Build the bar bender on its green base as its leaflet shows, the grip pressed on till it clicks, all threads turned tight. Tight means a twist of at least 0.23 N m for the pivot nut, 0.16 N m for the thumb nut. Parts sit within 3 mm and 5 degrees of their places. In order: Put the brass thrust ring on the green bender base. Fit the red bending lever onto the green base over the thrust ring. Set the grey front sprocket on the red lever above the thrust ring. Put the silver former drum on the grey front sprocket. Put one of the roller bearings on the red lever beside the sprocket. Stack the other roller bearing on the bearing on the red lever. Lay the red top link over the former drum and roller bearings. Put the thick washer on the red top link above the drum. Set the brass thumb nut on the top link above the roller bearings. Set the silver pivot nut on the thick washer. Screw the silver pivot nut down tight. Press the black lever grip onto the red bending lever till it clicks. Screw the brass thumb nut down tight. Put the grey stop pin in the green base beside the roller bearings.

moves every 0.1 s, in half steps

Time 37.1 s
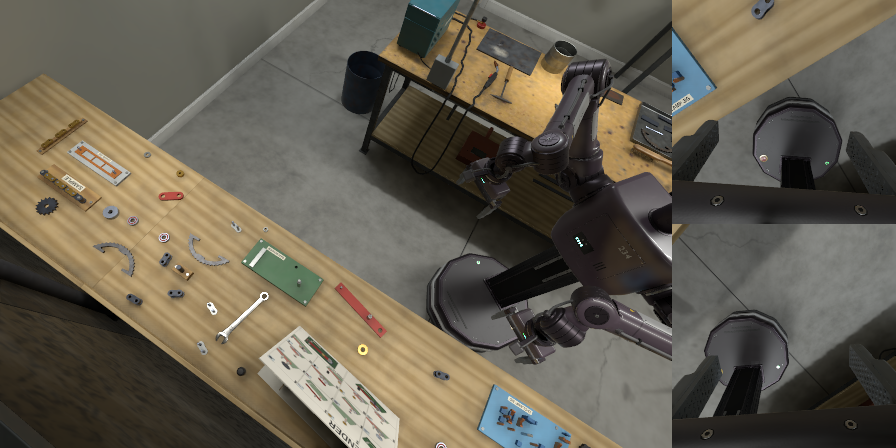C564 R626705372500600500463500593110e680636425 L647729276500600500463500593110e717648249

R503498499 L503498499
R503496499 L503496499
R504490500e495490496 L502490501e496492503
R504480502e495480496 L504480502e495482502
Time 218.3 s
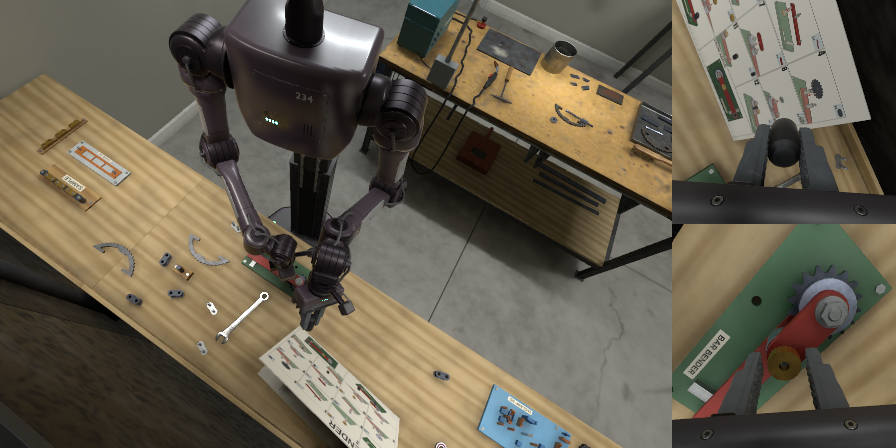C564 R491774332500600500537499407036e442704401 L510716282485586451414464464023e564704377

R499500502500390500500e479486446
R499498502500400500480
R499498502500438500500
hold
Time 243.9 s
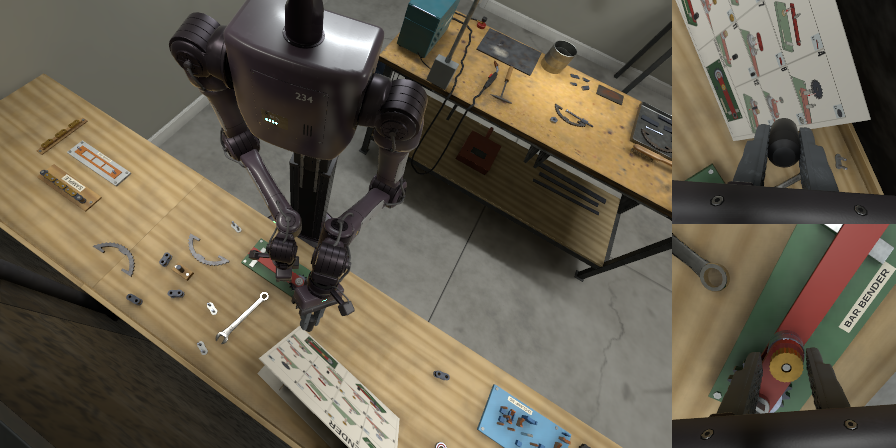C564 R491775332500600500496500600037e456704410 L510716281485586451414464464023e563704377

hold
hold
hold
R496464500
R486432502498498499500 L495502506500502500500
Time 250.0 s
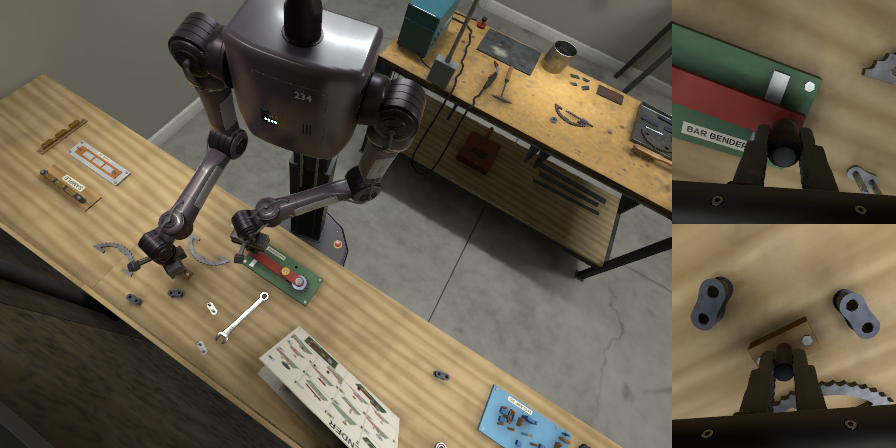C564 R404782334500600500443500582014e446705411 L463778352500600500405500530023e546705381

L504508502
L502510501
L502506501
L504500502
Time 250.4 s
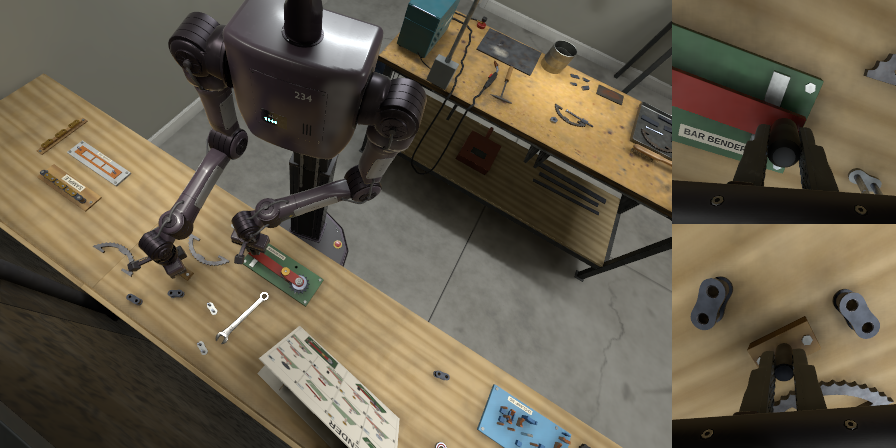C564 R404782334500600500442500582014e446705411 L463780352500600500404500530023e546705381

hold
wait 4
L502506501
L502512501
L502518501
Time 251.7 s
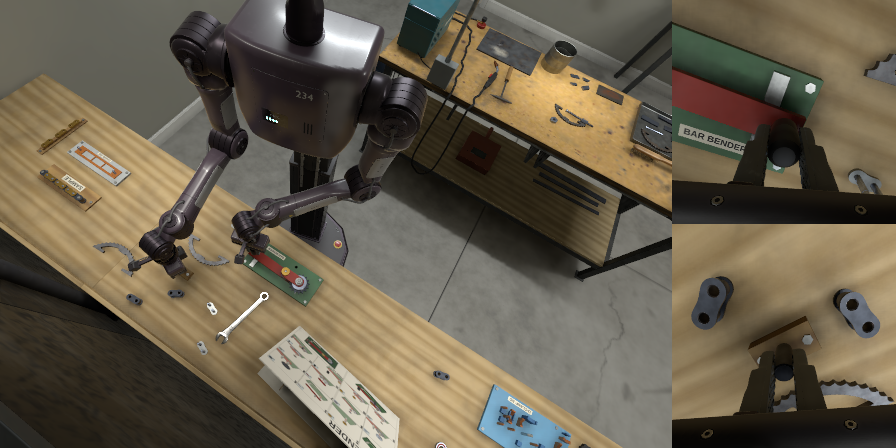C564 R404782334500600500443500582014e446705411 L463780352500600500404500530023e545705381

L504526502
L504530502
hold
hold
L504520502
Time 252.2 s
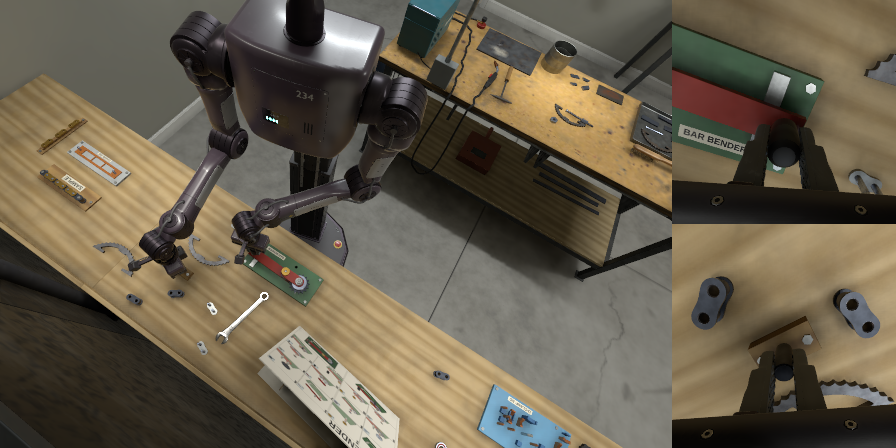C564 R404782334500600500443500582014e446705411 L463780352500600500404500530023e545705381

L504510502
L504500502
L504494502
L502492501
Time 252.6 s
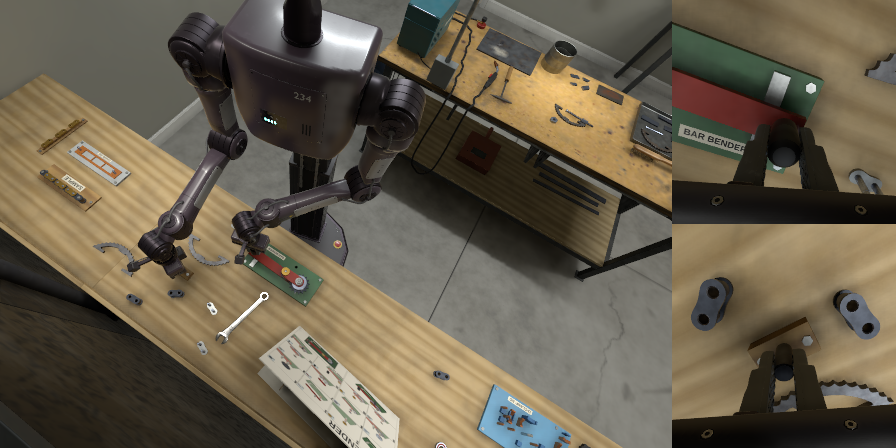C564 R404782334500600500442500582014e446705411 L463780352500600500405500530023e546705381

L502492501
hold
hold
L501498498
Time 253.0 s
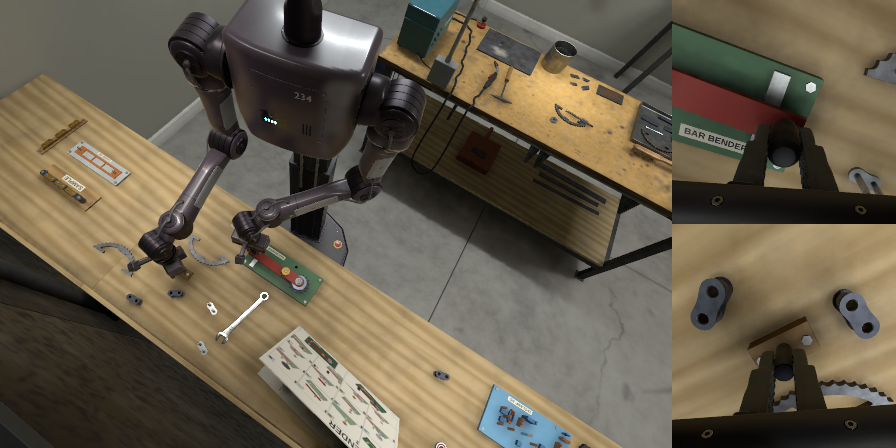C564 R404782334500600500443500582014e446705411 L463780352499600501404499530023e546705382

L499500497
L498500495498500499500
L500500496498500499515
L501498498
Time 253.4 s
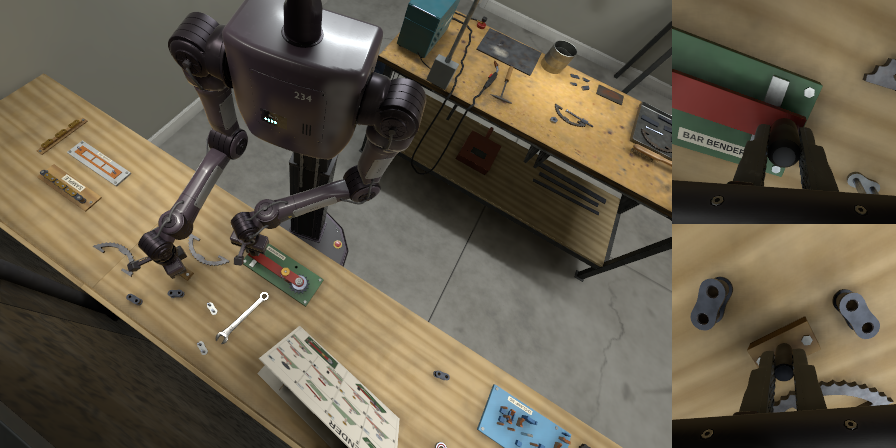C564 R404782334500600500443500582014e446705411 L462780351500600500404500529023e545705381

hold
hold
hold
hold
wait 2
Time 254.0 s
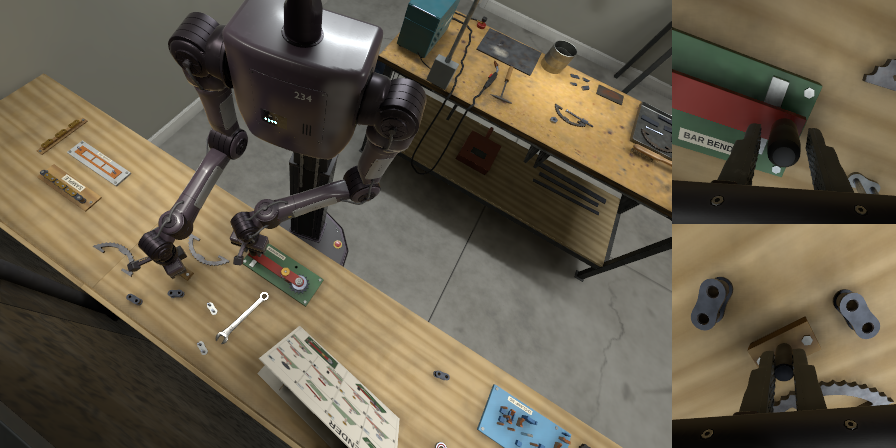C564 R404782334500600500442500582014e446705411 L462780351500600500404500529038e545705381

R502462501 L502466501
R506424501497498501500 L505432498
R530404503496494503500 L525418490499500502500
R557406505496488503500 L549422477497500501500
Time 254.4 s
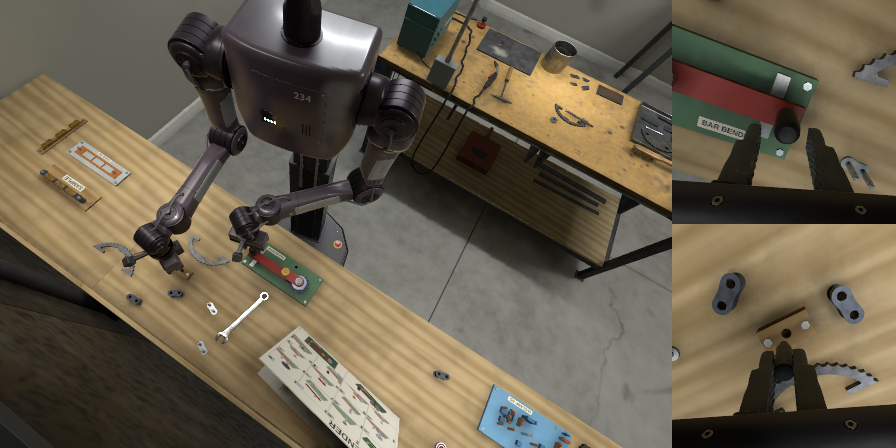C564 R406769334499600498441501581014e446705416 L464768349500600499404500529038e549705380

R590434507497478501500 L576454461
R613468510499472502500 L595488450500500500500
R624490511500470500500 L604506446
R624498509500470500500 L603508443
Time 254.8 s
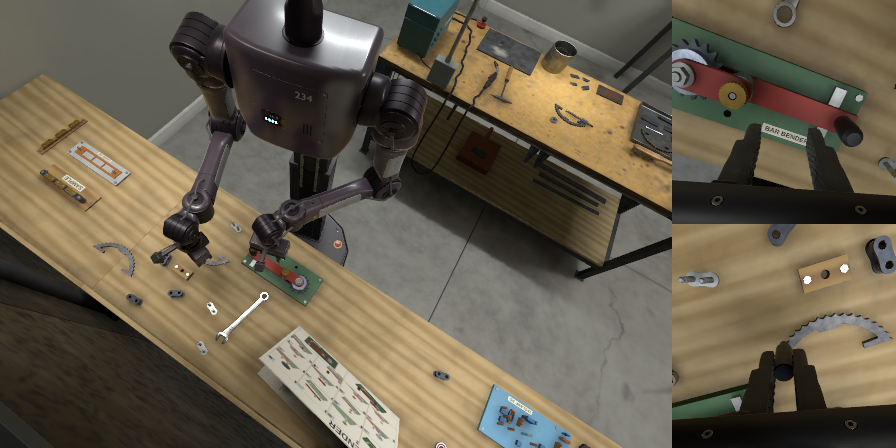C564 R429759336498600497426501568014e444704427 L483763339499600499404499529038e561705385

R624500509500470500500 L603508443
R624500511500468500500 L602508445501500498500
R624500511500468500500 L602508445
R624500511500470500500 L600506444
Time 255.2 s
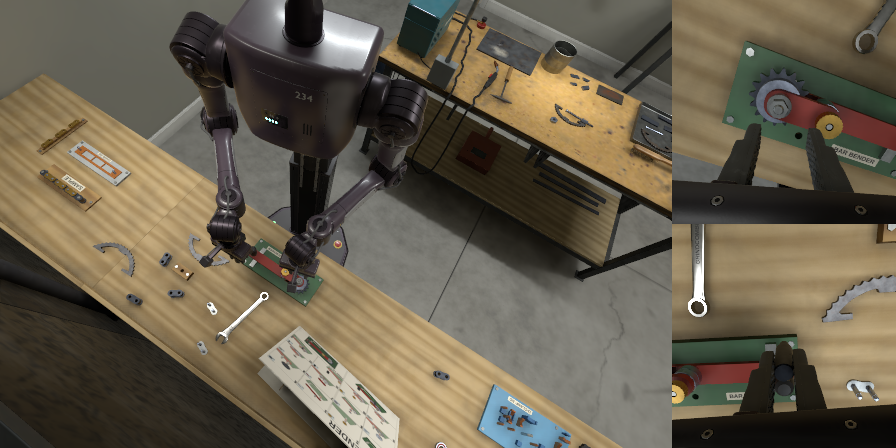C564 R456759338498600496412500548014e438704428 L505764326499600500404500529038e564703395

R624500511500470500500 L602506445
R624498509500470500500 L602506445
R623498508500470500500 L602506445
R618498508500470500500 L600506444
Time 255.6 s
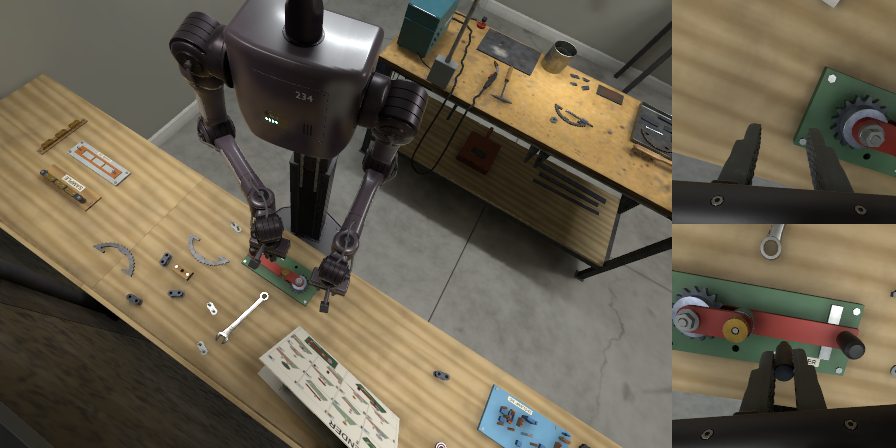C564 R483759340498600496404499527014e437705419 L527766314499600499404500529038e558703399

R599498507500476500500 L599506446
R573498506500482500500 L594506447501500498500
R538498505501490498500 L578504458
R512498503 L557502470
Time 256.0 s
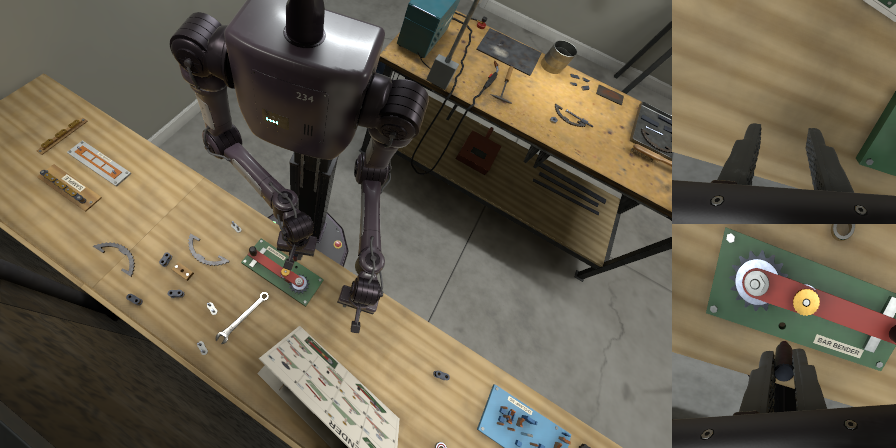C564 R500759341498600497401499513014e442705412 L548768302500600501404499530038e552704392

L529498485
L508498497
hold
hold
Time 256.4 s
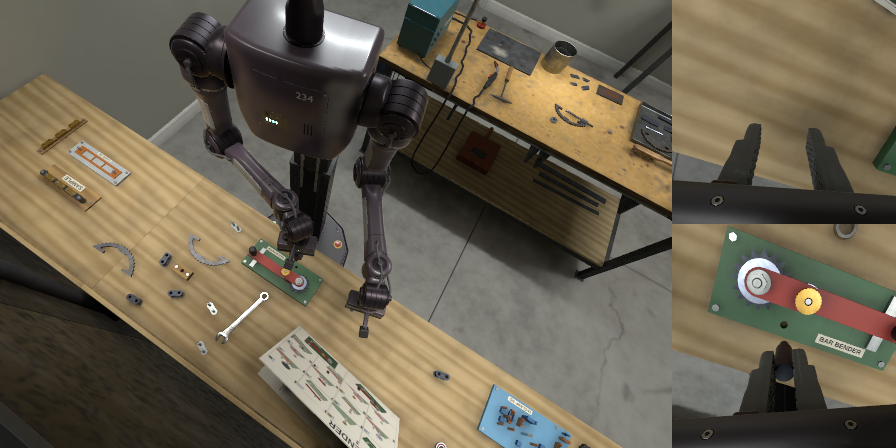C564 R500759341499600497401500513014e442705412 L552768300500600500404500529038e552705390

L499498502
hold
R497500501
R496500503 L496498503
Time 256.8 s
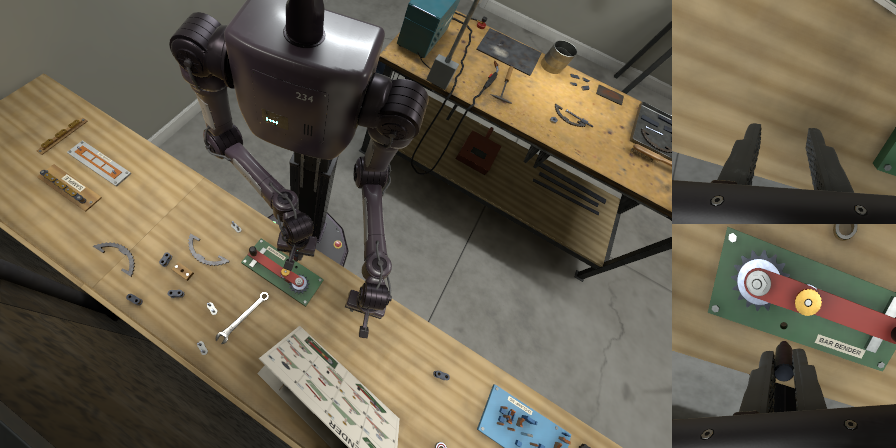C564 R500760341499600497401499513014e442705412 L552768300500600500404500529038e552705390

hold
hold
hold
R499524502
R499548502503500499500
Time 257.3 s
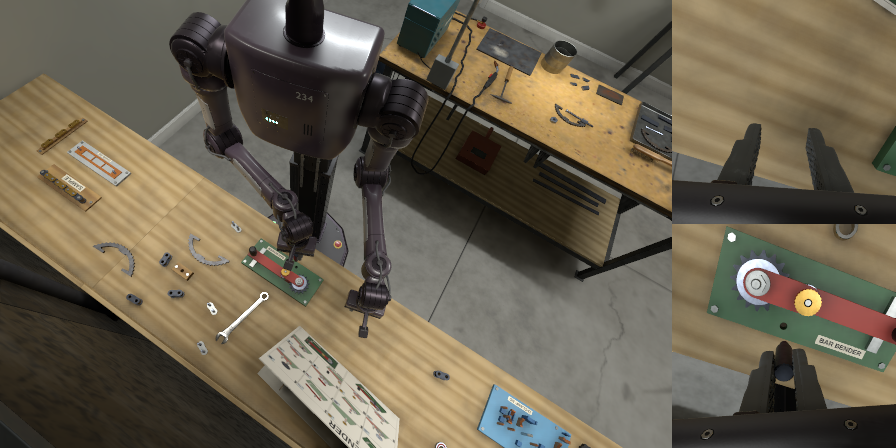C564 R499762341499600497401499513014e442705412 L551768300500600500404500529038e552705390

R498560504
R499560502503500499500
R499554502
R501544503501500498500
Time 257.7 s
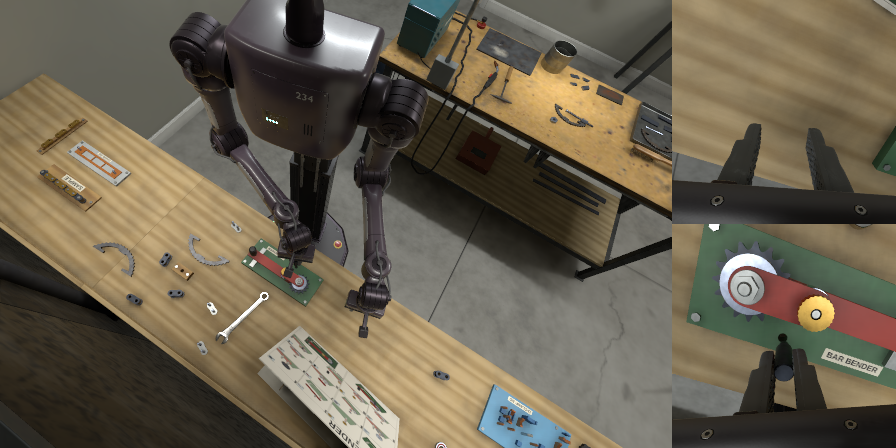C564 R499775341499600499401499513014e447705413 L551768300500600500404500529038e552705390

R498524504
hold
hold
R499498502
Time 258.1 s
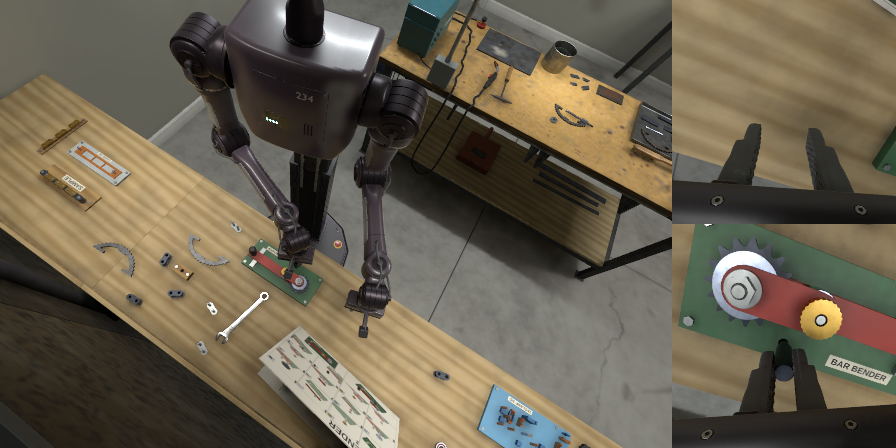C564 R499778341500600499401500513014e448705413 L551768300500600500404500529038e552705390

hold
R500500500502500501500
R500504500
R499506502
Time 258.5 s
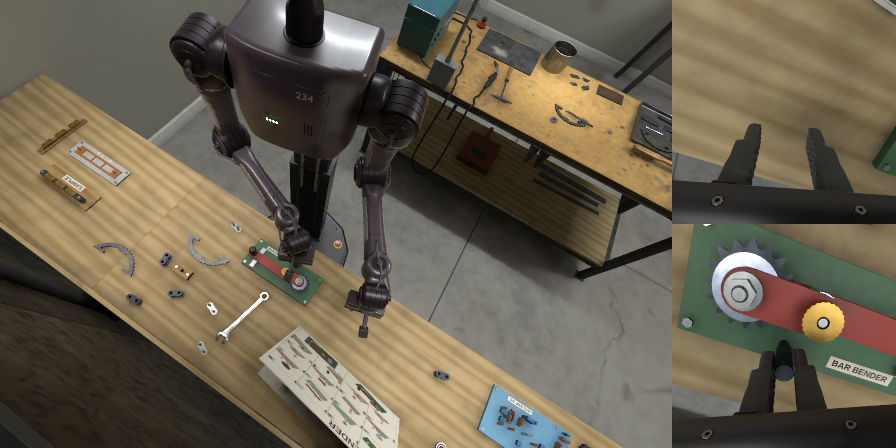C564 R500779341499600500401499513014e448705412 L551768300500600500404500529038e552705390

R498508504
R498508504
R498508504
R499508502
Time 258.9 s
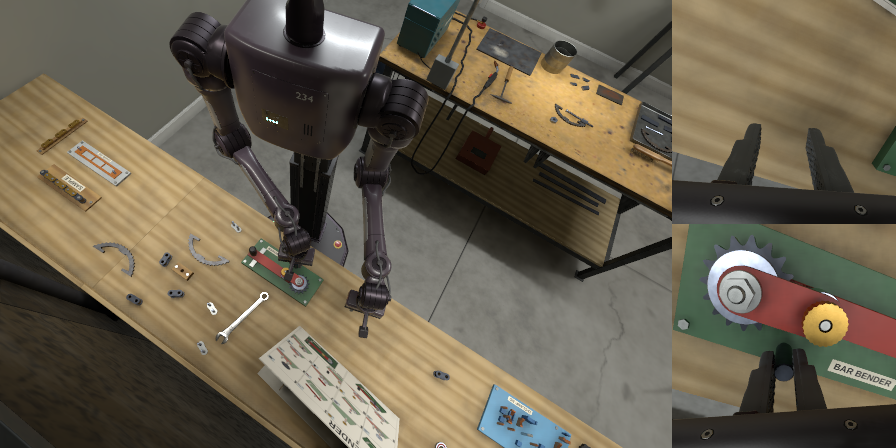C564 R500781341500600500401500513014e449705413 L551768300500600500404500529038e552705390

R499508502
R497508501
R497508501
hold
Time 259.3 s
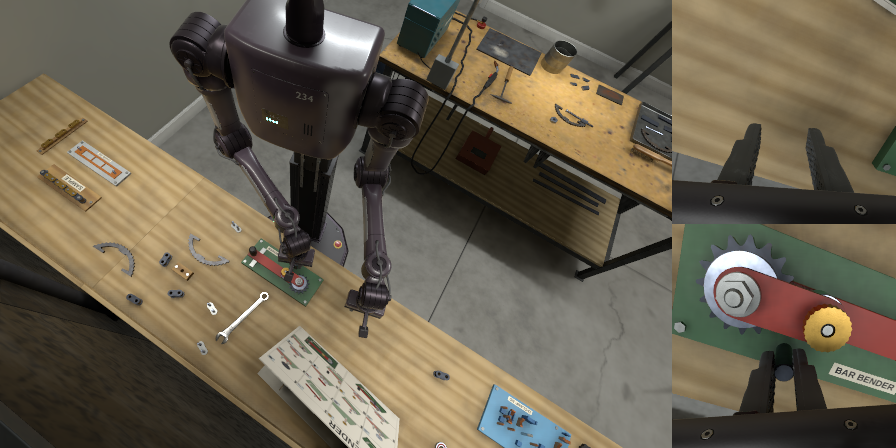C564 R500782341500600500401500513014e449705412 L551768300500600500404500529038e552705390

R499498502
hold
hold
hold
hold
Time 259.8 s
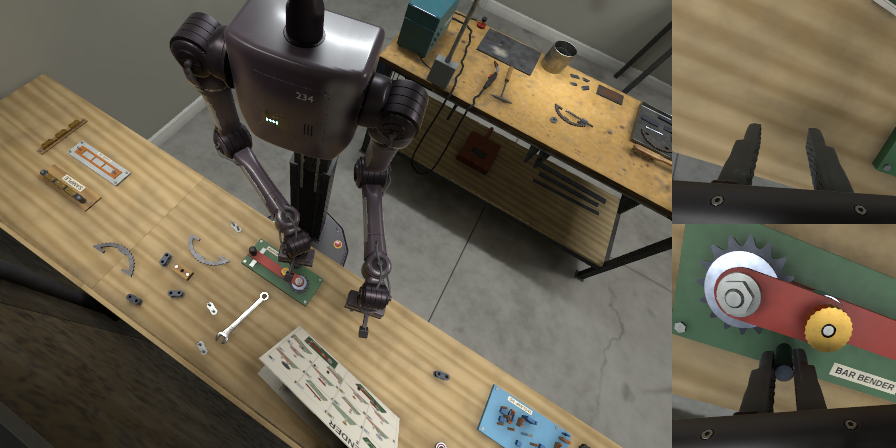C564 R500782341499600500401499513014e449705412 L551768300500600500404500529038e552705390

hold
R498500504500500500512
hold
hold
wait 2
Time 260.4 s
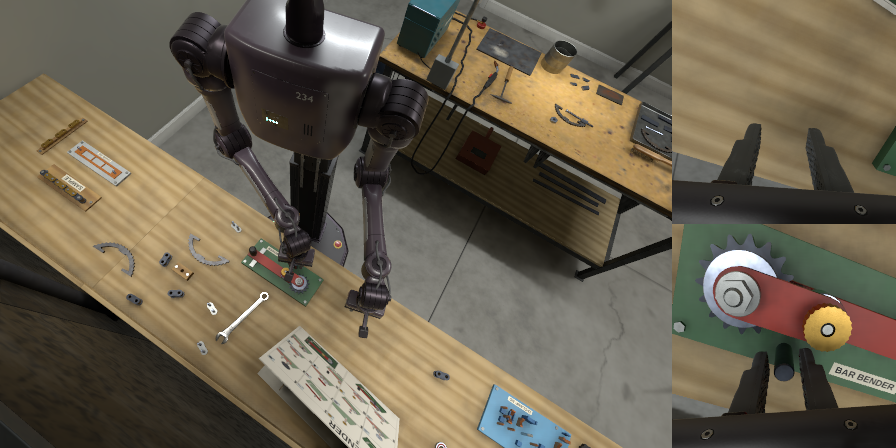C564 R500782341499600501401499513026e449705412 L551768300500600500404500529038e552705390

R499498502
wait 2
R499466502499500497500
R496430503
R483410503497500501500
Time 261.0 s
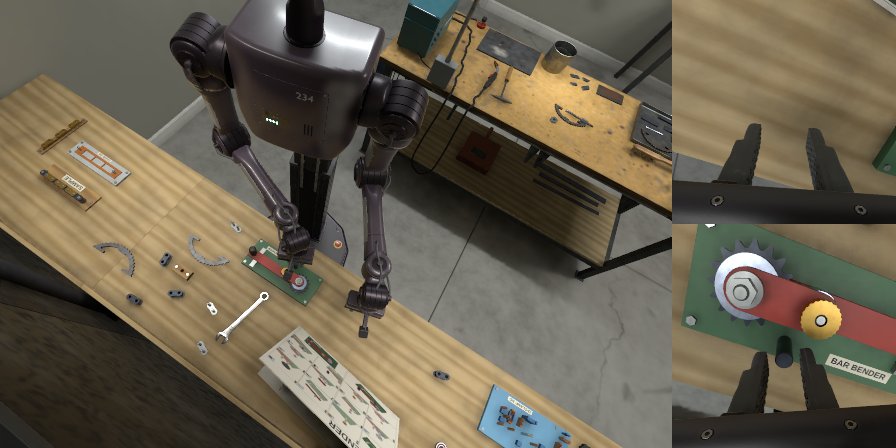C564 R499775341501600500401501513026e447705414 L551768300500600500404500529038e552705390

R464410501496500500505
R429442499
R399482498500500500509
R385502498
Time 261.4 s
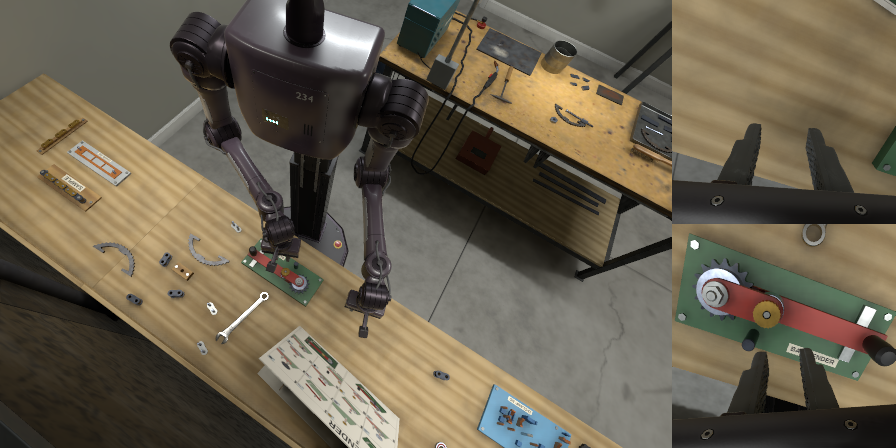C564 R485762340501600498401501513026e440705420 L551768300500600500404500529038e552705390

R385508500502500501513
R385510500
R385510500499500502505
R385510500
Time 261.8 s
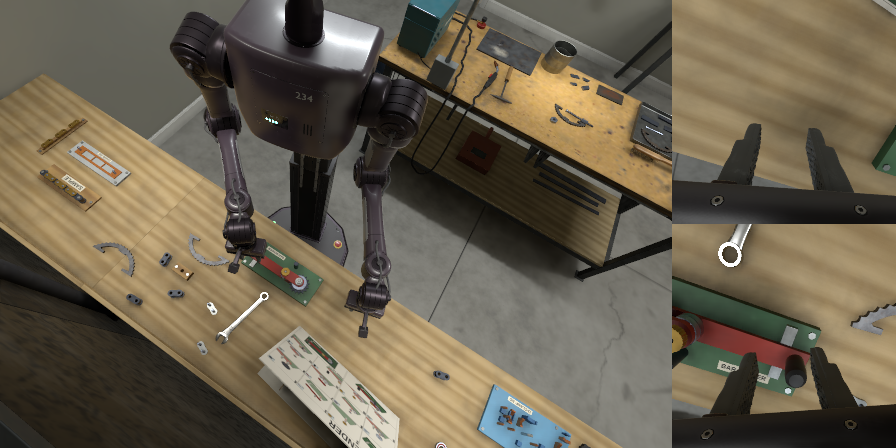C564 R460765340501600499401501513044e441704429 L551768300500600500404500529038e552705390

R385510498500500500504
R388510497502500501500
R392510499
R411506500
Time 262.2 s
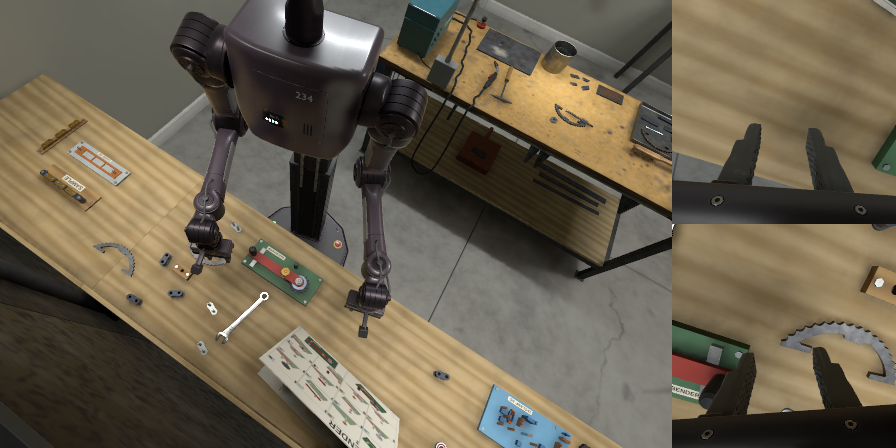C564 R435767339501600500401501513048e447704429 L551768300500600500404500529038e552705390

R437504501
R469500501
R490500502
hold
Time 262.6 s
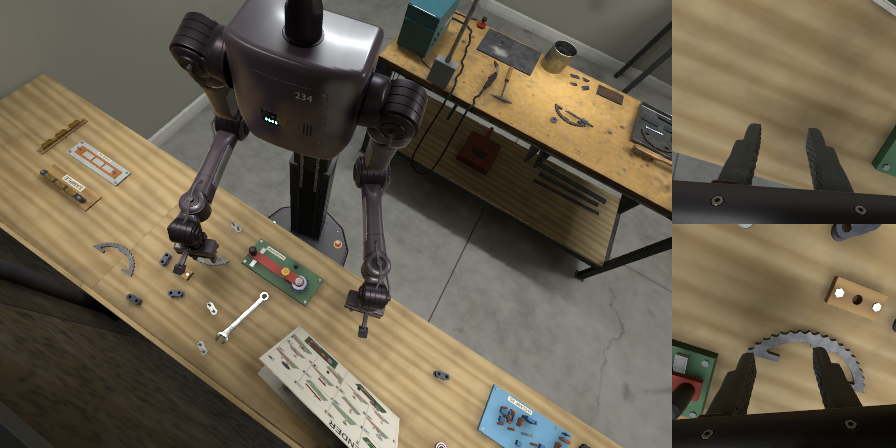C564 R427768339500600499401501513048e448704427 L551768300500600500404500529038e552705390

R501498503500500500500
hold
R499500502
hold
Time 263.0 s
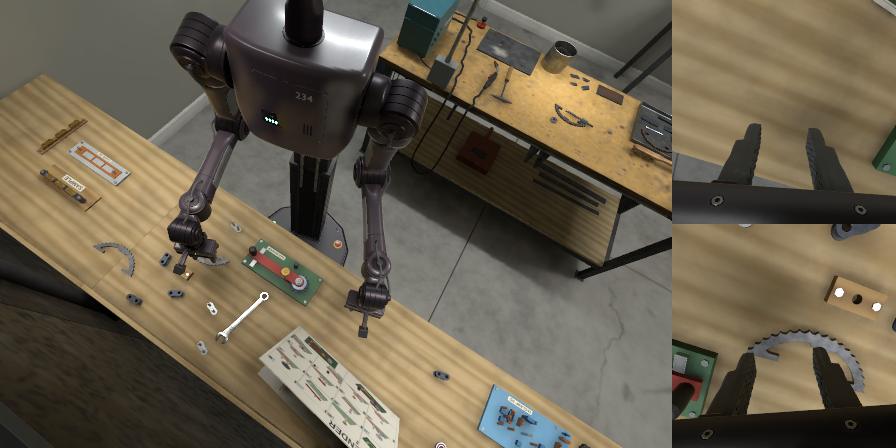C564 R427768339501600500401501513048e448704427 L551768300500600500404500529038e552705390

hold
hold
hold
hold
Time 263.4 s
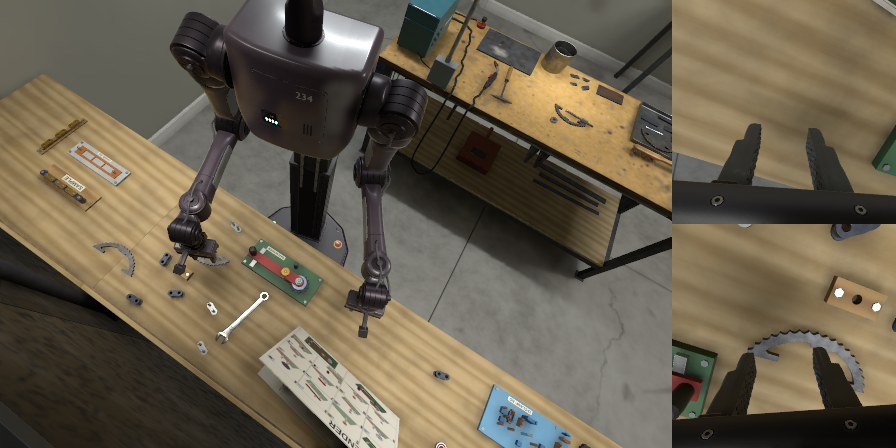C564 R427768339501600500401501513048e448704427 L551768300500600500404500529038e552705390

hold
hold
hold
hold
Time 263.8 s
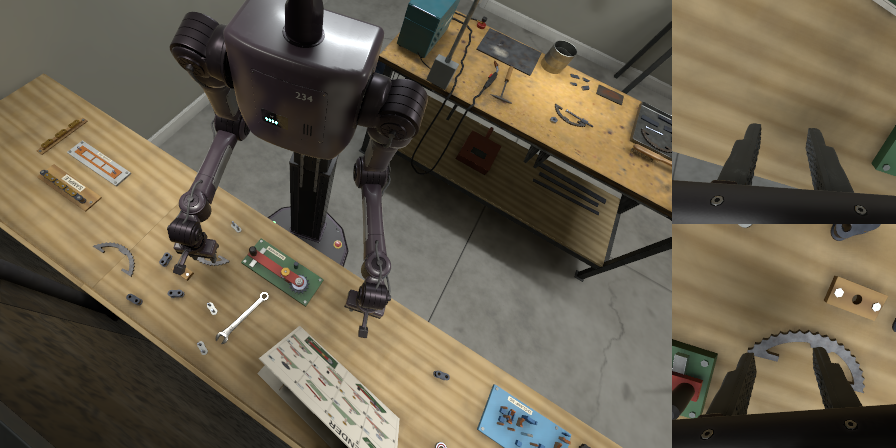C564 R427768339501600500401501513048e448704427 L551768300500600500404500529038e552705390

done
